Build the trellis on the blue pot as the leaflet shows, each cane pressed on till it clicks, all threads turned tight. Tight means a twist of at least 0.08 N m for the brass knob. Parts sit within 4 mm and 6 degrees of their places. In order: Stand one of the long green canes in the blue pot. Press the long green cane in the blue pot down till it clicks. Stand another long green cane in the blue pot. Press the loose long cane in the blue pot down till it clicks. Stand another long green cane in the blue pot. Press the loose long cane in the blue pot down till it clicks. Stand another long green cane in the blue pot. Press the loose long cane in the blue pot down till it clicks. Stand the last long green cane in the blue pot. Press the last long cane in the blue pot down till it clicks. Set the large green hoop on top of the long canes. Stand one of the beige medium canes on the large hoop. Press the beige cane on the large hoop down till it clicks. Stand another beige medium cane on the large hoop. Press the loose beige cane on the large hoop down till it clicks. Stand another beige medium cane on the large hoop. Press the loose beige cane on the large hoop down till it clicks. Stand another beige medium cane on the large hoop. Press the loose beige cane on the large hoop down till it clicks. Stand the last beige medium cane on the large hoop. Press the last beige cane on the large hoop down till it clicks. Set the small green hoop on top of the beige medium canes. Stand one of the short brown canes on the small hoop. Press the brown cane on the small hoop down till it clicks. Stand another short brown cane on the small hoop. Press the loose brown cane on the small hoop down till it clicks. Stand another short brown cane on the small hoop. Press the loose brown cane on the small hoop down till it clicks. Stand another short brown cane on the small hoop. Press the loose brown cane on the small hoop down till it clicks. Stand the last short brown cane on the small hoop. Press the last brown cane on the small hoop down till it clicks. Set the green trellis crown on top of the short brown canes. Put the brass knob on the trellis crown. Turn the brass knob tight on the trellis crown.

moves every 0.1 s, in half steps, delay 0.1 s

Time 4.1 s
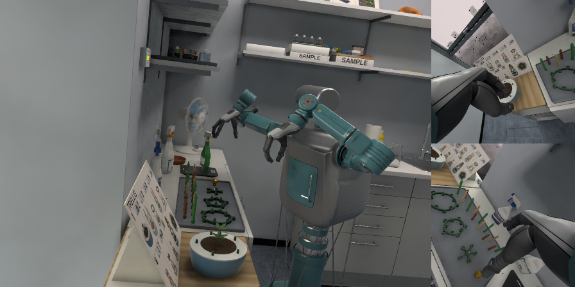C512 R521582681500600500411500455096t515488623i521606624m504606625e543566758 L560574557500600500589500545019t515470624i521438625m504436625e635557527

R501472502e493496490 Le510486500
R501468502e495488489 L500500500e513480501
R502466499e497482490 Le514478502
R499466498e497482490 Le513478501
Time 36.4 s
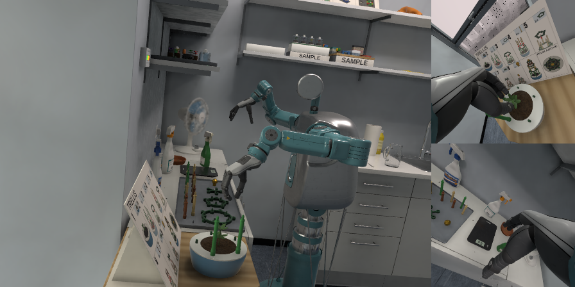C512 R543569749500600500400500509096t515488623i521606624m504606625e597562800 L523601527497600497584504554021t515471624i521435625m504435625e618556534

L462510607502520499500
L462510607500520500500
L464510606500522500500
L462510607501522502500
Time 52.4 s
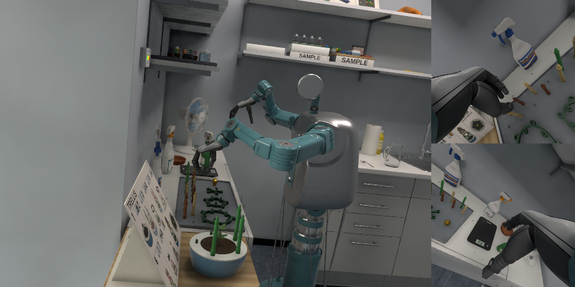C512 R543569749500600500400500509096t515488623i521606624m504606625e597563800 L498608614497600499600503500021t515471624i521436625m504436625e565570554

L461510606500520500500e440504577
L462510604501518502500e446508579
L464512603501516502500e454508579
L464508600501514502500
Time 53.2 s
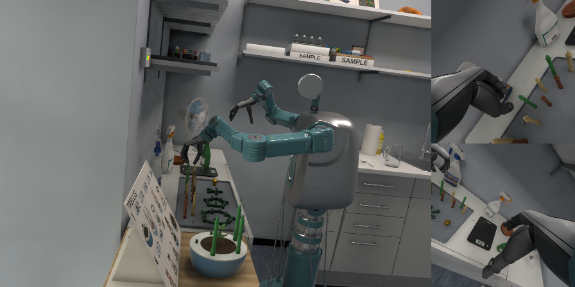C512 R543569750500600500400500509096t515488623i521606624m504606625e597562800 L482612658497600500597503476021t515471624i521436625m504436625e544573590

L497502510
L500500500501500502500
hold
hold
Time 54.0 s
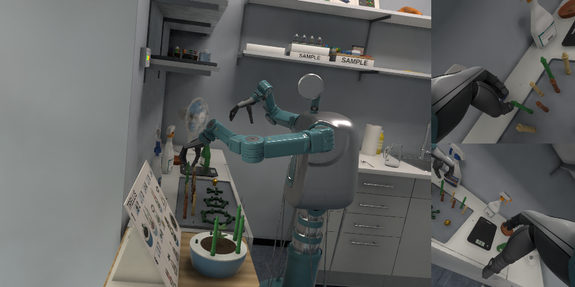C512 R543569749500600500400500509096t515488623i521606624m504606625e597563800 L481621660497600501597503475021t515471624i521436625m504436625e545578591

L500546500
L500528500
L500512500
hold
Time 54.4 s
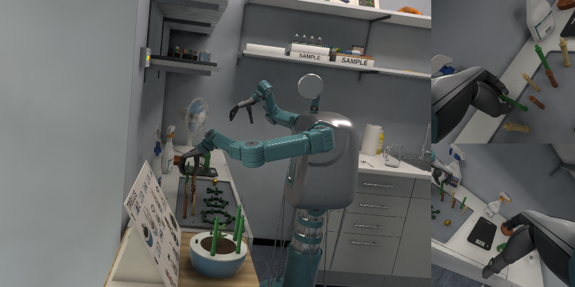C512 R543569749500600500400500509096t515488623i521606624m504606625e598562800 L481629660496600501597504475021t515471624i521436625m504436625e546581591

hold
Lt500497500i500503500m500503500
Lt499498501i501503500
Lt499498501i501503500m500504500
Lt500497501i500503500m500504500
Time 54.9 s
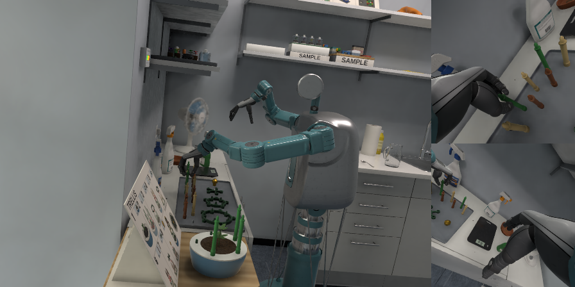C512 R543569749500600500400500509096t515488623i521606624m504606625e598562800 L481629660496600501597504475016t515470625i522438625m504438625e546581591

Lt500495500i500503500m500504499
Lt501494500i500503500m500505499
Lt501493499i500504499m500505498
Li500504499m500505498
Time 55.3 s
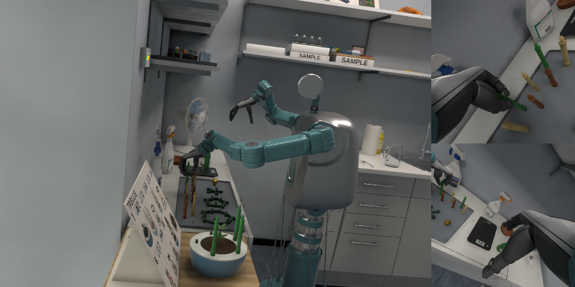C512 R543569749500600500400500509096t515488623i521606624m504606625e598562800 L481629660496600501597504475007t515465625i522442625m504444624e546581591

Lt500494498i499504499m500505498
Lt500491497m500505498
Lt500490497i499503500m500505498
Lm500505498
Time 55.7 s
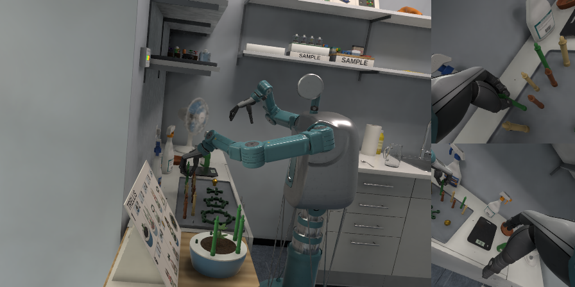C512 R543569749500600500400500509096t515488623i521606624m504606625e598562800 L481629660496600501597504475004t516463625i521443625m504446623e546581591

Lt499491498i500504499
L500486500t498491498i500506498
L502458499
L524448495500496500500
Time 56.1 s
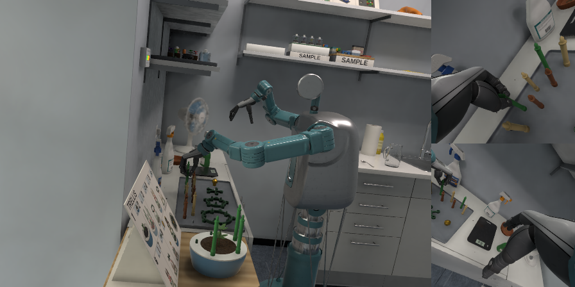C512 R543569749500600500400500509096t515488623i521606624m504606625e598562800 L481627660496600501597504475003t515463625i521443625m504446623e545579591

L562460487500492500500
L580476464502488499500
L567484429502486499500e529492422
L546486404499486498500
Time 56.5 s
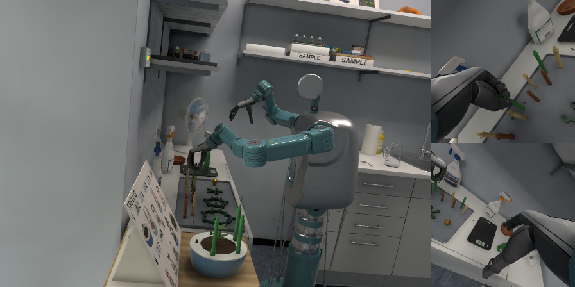C512 R543569750500600500400500509096t515488623i521606624m504606625e598562800 L493619655496600502598504481003t514463625i522444625m504446623e549578579

L532488392499484498500
L523488389500482497500
L517488388500480497500
L514488388500480497500e557478429
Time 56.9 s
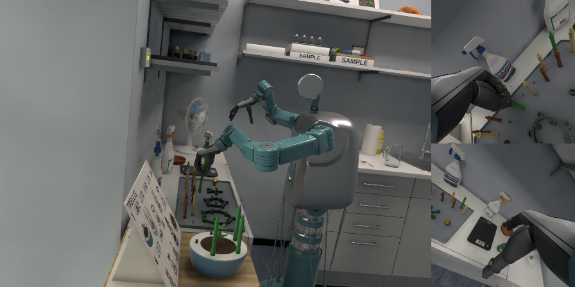C512 R543569749500600500400500509096t515488623i521606624m504606625e598562800 L500617632496600501600504493003t514463625i522444625m504446623e560575562

L512486387500480500500e560476433
L512486387500478500500e562478439
L513488389500478497500e564478446
L511486390500478497500
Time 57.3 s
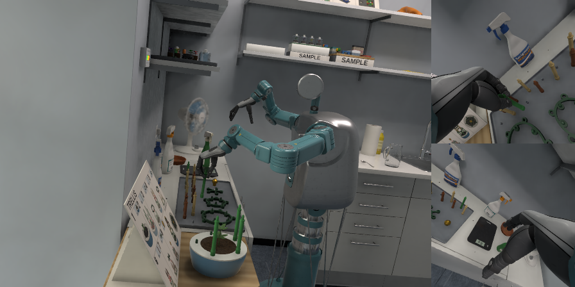C512 R543569749500600500400500509096t515488623i521606624m504606625e598562800 L503614608497600501600503509003t514463625i522444625m504446623e573571548

L511486390500478500500
L513488389500478500500
L512486387500478500500
L512486387499478498500
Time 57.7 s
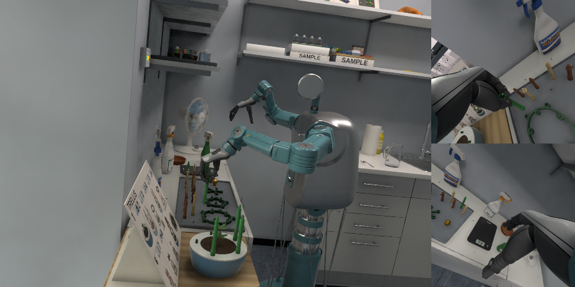C512 R543569749500600500400500509096t515488623i521606624m504606625e598562800 L505611585497600501597503525003t514463625i522444625m504446623e587566540

L512486387499478498500
L513486389500480500500
L513488389500482500500
L513488389500482500500
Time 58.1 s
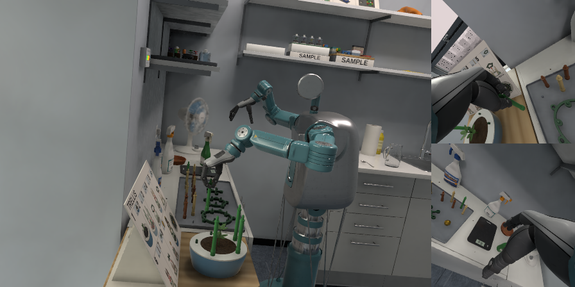C512 R543569749500600500400500509096t515488623i521606624m504606625e598562800 L508608561497600501592502539003t514463625i522444625m504446623e599562536

L511486390500482500500
L511486390500486500500
L511488393500488500500
L511498410500490500500
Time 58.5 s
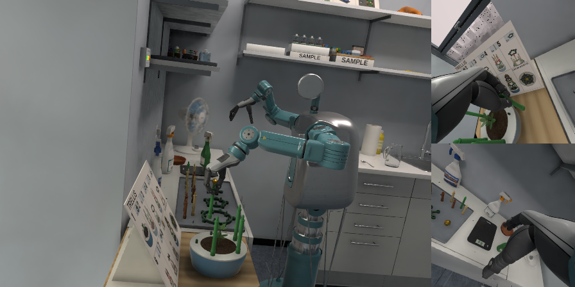C512 R543569749500600500400500509096t515488623i521606624m504606625e598562800 L510605537498600501587502549003t514463625i522444625m504446623e606559535

L507514438500492500500
L503520463
hold
hold
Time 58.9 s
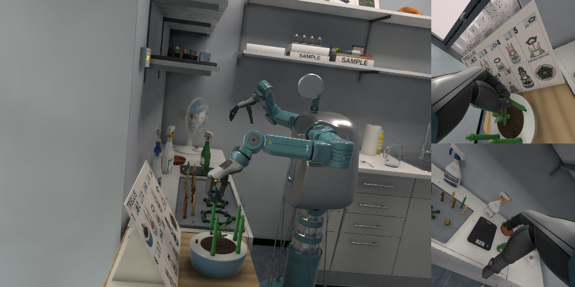C512 R543569749500600500400500509096t515488623i521606624m504606625e598562800 L512608525498600502585501553003t514463625i522444625m504446623e607559535

L501500502
hold
L500502500
L500506500502500499500
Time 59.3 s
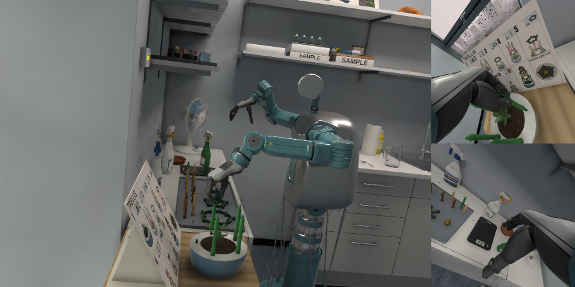C512 R543569749500600500400500509096t515488623i521606624m504606625e598562800 L512608525497600501585501553003t514463625i522444625m504446623e607559535

L502510499506500498500
L502514499
L500516500
L500518500
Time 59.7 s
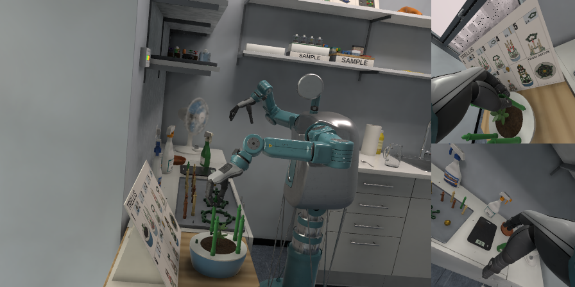C512 R543569749500600500400500509096t515488623i521606624m504606625e598562800 L512610525498600504585499553003t514463625i522444625m504446623e607559535

L498516501
hold
hold
hold
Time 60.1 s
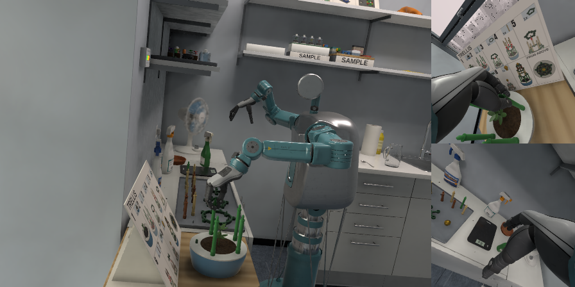C512 R543569749500600500400500509096t515488623i521606624m504606625e598562800 L512612525498600504585499553003t514463625i522444625m504446623e607559535

Lt499499499i500502499m500502499
Lt500499500i500501500m500501500
L500498500t500501500i500499500m500499500
L500496500t500501500i500498500m500498500
L500496500t500501500i500497500m500497500
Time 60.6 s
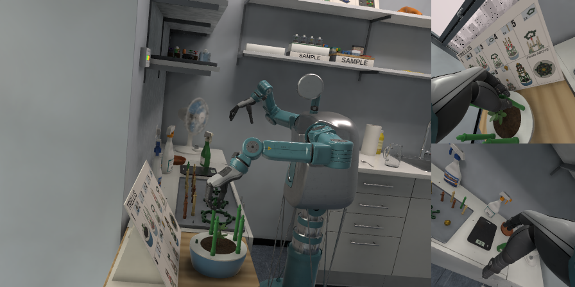C512 R543569749500600500400500509096t515488623i521606624m504606625e598562800 L512612525498600504585499553006t514465626i522443625m504445624e607559535

L500496500t500502500i500496500m500497500
L500496500t500506499i500494500m500493501
L499494498t501504499i500496500m500495501
L500488500493500500500i500499500
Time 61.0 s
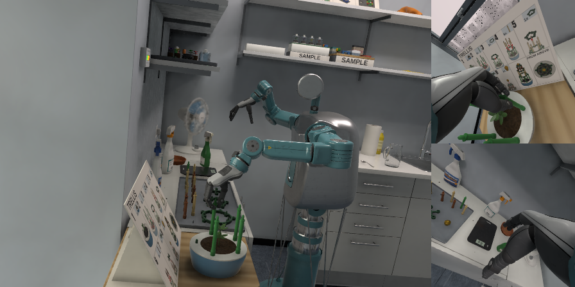C512 R543569749500600500400500509096t515488623i521606624m504606625e598562800 L512611525498600504585499553015t514469625i522438625m504440624e607559535

L500484500487502502500
L500482500t500499500m501499501
L500484500
L500490500
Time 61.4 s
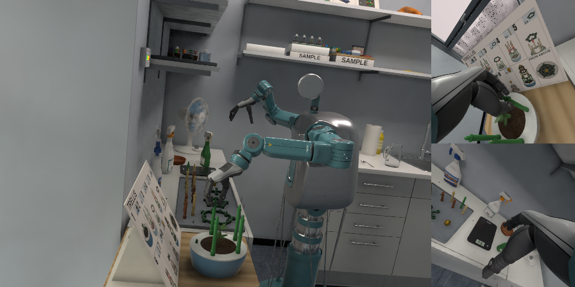C512 R543569749500600500400500509096t515488623i521606624m504606625e598562800 L512608525497600498585503553017t515470625i522438625m504438625e607559535

hold
hold
hold
Lt500494500i499504500m500505500
hold
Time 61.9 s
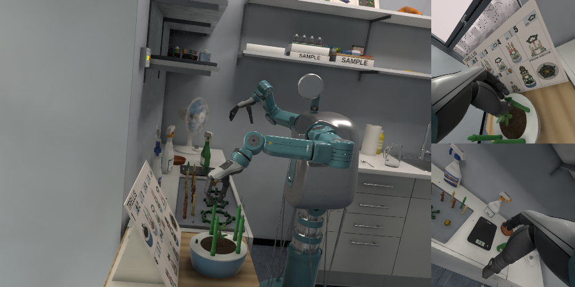C512 R543569749500600500400500509096t515488623i521606624m504606625e598562800 L512607525497600498585503553016t515469625i522438625m504438626e607559535

Lt500494500i500505500m500506500
Lt500494500i500505500m500506500
Lt500494500i500505500m500506500
Lt500494500i500505500m500506500
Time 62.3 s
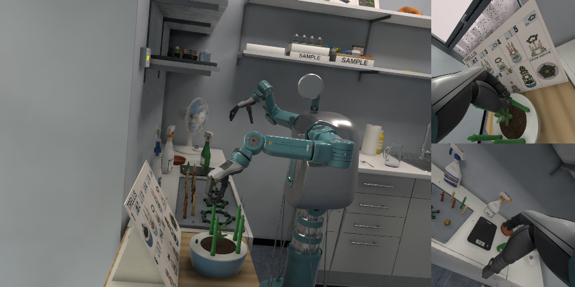C512 R543569749500600500400500509096t515488623i521606624m504606625e598562800 L512607525497600498585503553002t515462625i521444626m504445626e607559535

Lt500495498i500502499m500501499
Lt500494497m500501498
hold
L500504500t500495498
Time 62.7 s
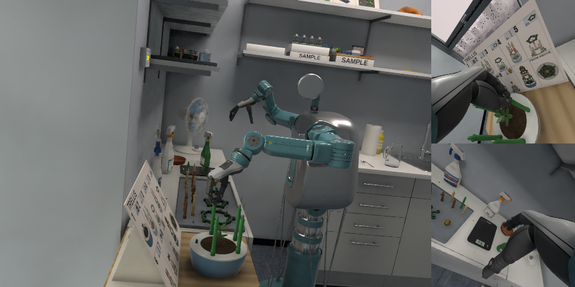C512 R543569749500600500400500509096t515488623i521606624m504606625e598562800 L512607525497600498585503553001t515461625i521444626m504445626e607559535

L500508500i499503499
L502514499
L503520500
L503526500
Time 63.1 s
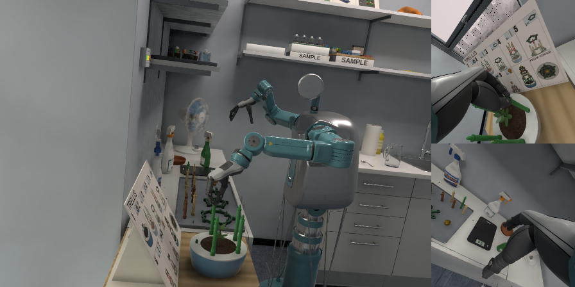C512 R543569750500600500400500509096t515488623i521606624m504606625e598562800 L512608525496600498585504553001t515460624i521444625m504445626e607558535

L503530500
L502534499
L502536499
L501538502
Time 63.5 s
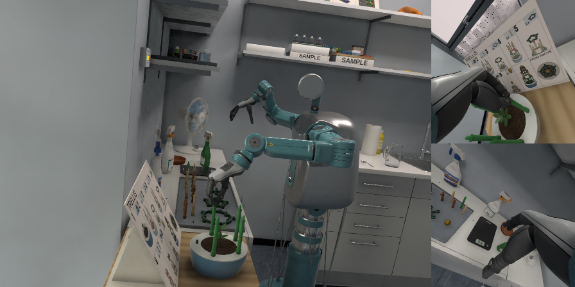C512 R544569750500600500400500509096t515488623i521606624m504606625e598562800 L512608524495600497585505553000t515460624i521444625m504445625e608558534

L499532506502500496500
L499522506
L496514505
L495506506
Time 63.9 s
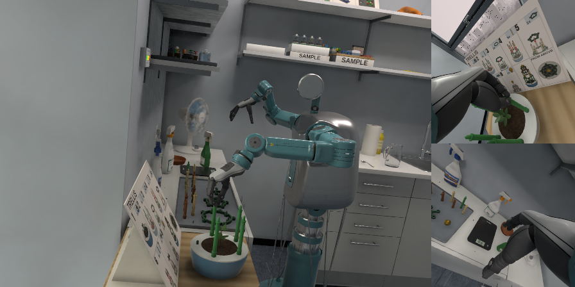C512 R544569750500600500400500509096t515488623i521606624m504606625e598562800 L513608524496600497584505553001t514460624i521444625m504444626e608558534

L495502506
hold
hold
hold
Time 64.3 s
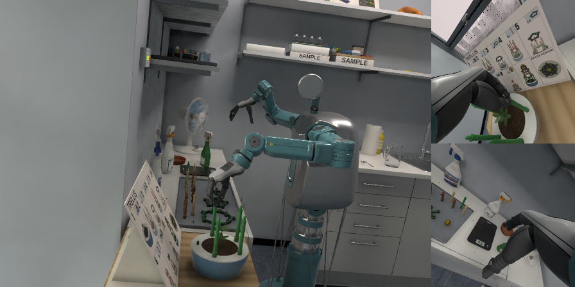C512 R543569749500600500400500509096t515488623i521606624m504606625e598562800 L513608524497600497584504554001t514460624i521444625m504444626e608558535

hold
hold
hold
hold
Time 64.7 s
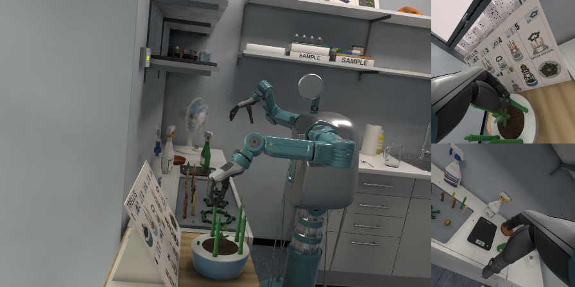C512 R543569749500600500400500509096t515488623i521606624m504606625e598562800 L513608524497600497584504554001t514460624i521444625m504444626e608558535

hold
hold
hold
hold
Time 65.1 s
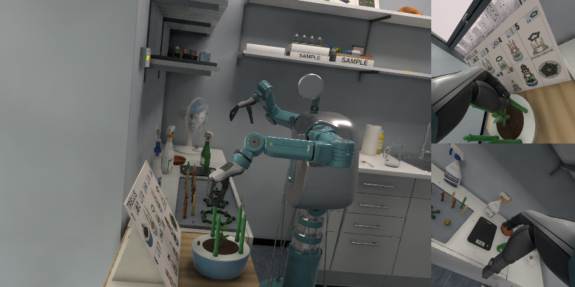C512 R543569749500600500400500509096t515488623i521606624m504606625e598562800 L513608524497600497584504554001t514460624i521444625m504444626e608558535

L494502509t501496499i500502499
Lt501501500i500498500m500499499
L494500509t501508500i500494500m500494499
L494498509t501511500i500492500m500492499
Lm501493500
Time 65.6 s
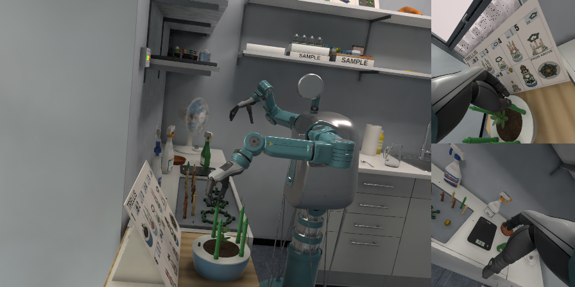C512 R543569749500600500400500509096t515488623i521606624m504606625e598562800 L512608525497600498585504553009t515464624i521440625m504440625e608558535

L500496500m500496500
L502494499m500499500
L501490502
L499472508
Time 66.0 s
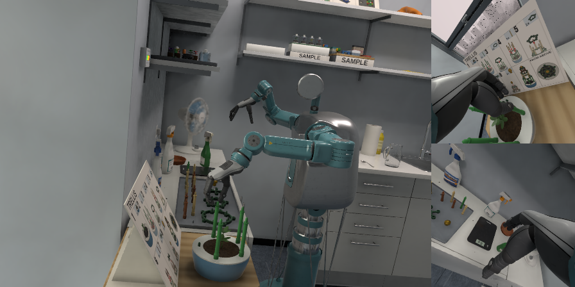C512 R543569749500600500400500509096t515488623i521606624m504606625e598562800 L512607525497600498585504553021t515471624i521436625m504435625e607558535

L495456521500502500500
L487466554500506500500
L481486586500510500500
L476500602500514500500
